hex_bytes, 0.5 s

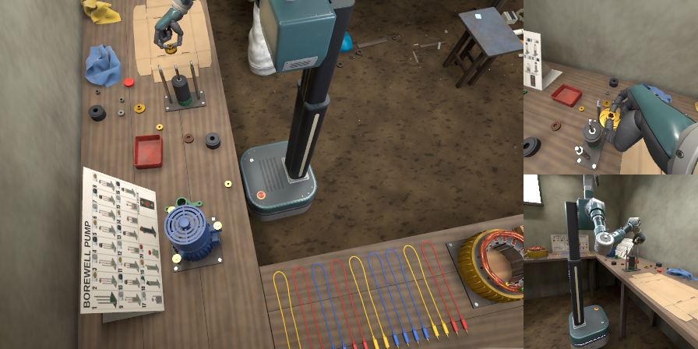R -304 982 970, 9 86 -50, -99 1 -16, 5, tips 18 33 106, 19 60 108, 7 45 62, -10 43 56, -22 42 51. Base. Camera 2036, 2 90 43, 100 -3 0

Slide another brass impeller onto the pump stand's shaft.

7F47C18478387FB7AFFFF800800800800800800800800800800800800800800800800800800
